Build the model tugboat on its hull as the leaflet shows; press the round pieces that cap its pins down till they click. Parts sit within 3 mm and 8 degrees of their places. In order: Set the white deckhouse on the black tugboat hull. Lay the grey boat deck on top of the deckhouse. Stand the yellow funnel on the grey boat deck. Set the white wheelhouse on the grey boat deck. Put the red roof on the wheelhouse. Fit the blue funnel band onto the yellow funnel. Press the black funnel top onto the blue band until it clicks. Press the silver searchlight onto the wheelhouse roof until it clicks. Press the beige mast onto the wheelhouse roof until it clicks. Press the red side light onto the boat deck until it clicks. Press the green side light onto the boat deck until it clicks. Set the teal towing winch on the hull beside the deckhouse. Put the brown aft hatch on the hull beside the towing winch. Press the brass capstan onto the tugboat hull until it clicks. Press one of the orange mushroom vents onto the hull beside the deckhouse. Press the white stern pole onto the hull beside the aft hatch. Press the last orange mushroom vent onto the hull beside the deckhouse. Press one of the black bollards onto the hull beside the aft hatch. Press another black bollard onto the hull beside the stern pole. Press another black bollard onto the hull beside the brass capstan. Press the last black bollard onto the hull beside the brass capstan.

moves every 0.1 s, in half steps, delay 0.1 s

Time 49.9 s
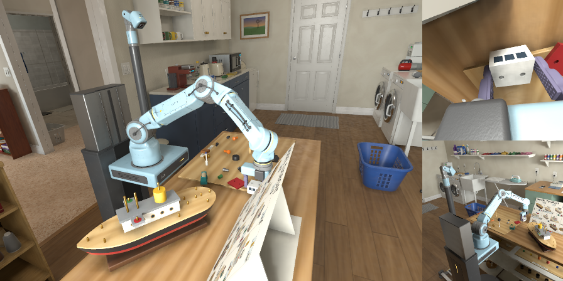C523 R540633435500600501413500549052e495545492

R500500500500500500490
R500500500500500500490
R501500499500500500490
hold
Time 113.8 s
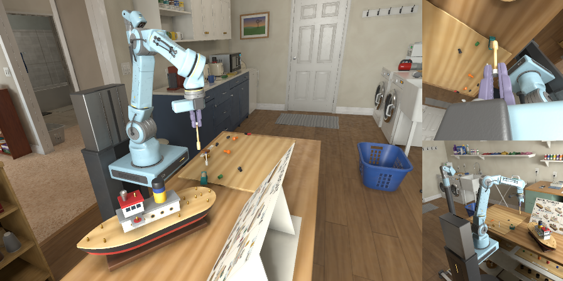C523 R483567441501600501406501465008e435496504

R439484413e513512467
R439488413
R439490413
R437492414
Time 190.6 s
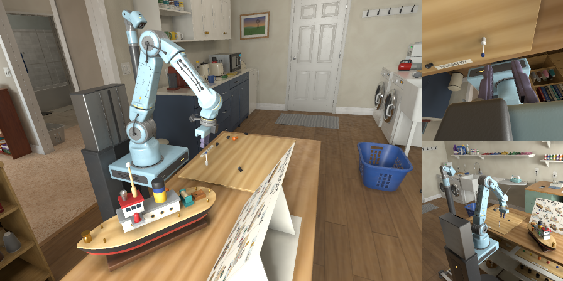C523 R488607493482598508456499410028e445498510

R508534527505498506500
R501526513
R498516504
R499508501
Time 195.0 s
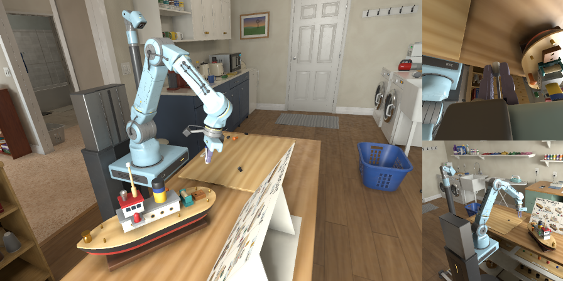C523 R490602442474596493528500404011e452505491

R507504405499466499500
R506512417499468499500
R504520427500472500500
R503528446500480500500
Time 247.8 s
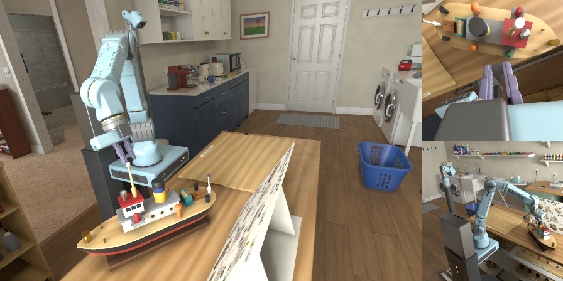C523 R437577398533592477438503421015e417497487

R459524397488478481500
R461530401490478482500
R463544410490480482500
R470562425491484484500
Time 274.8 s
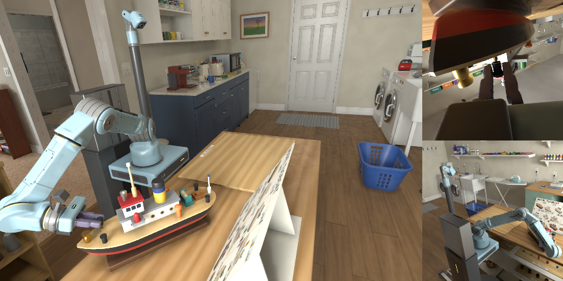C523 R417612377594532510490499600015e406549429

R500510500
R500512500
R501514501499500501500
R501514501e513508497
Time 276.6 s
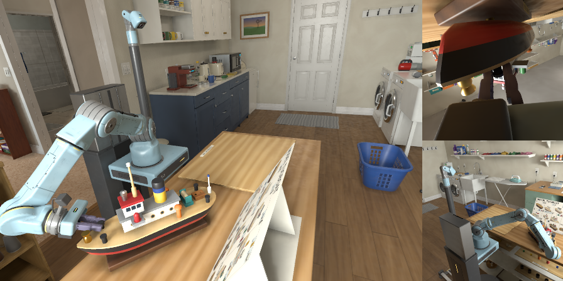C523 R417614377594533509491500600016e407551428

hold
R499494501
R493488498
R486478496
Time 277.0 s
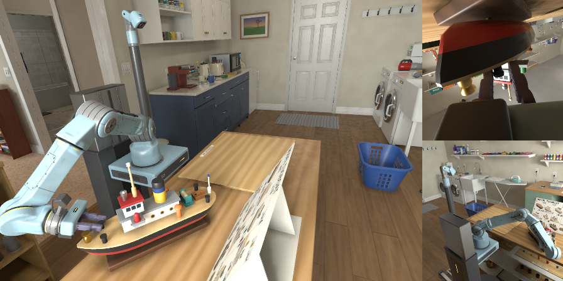C523 R417614377594532509491499600025e407550428

R479466497
R475454498500500500535
R472444498
R469446498
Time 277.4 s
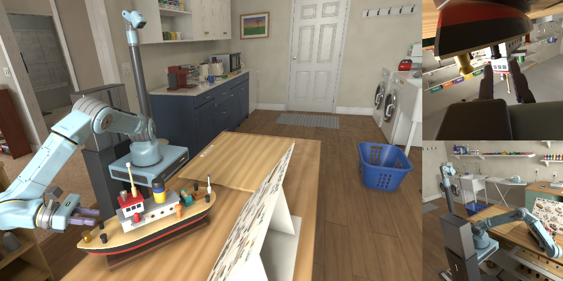C523 R413607377594532509491499600027e403547430

R469458498
R472472498
R479484500
R489494499
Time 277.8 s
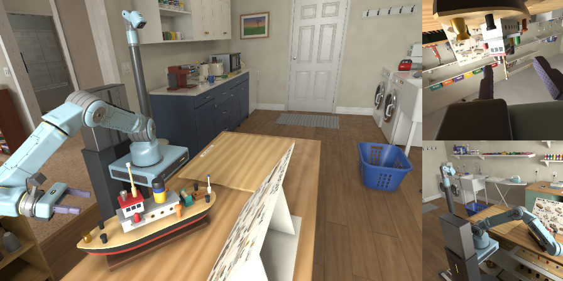C523 R407598376594532509491499600060e398543432

hold
hold
R499500501
hold
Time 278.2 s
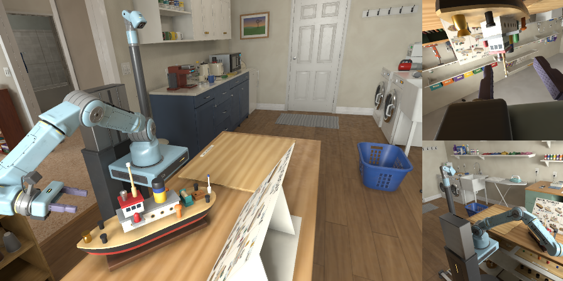C523 R405597376594532509491499600060e396543433

R500500500
hold
hold
hold
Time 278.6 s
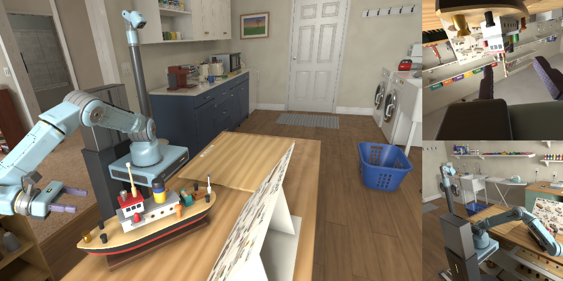C523 R405597376594532509491499600060e396543433

hold
hold
hold
hold
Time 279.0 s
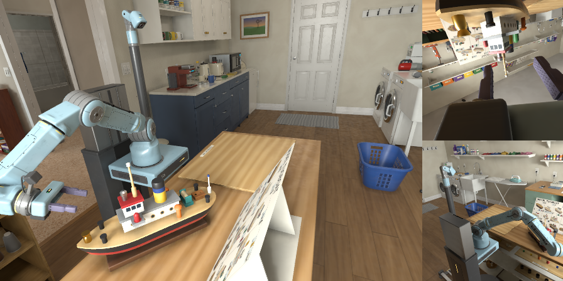C523 R405597376594532509491499600060e396543433

done
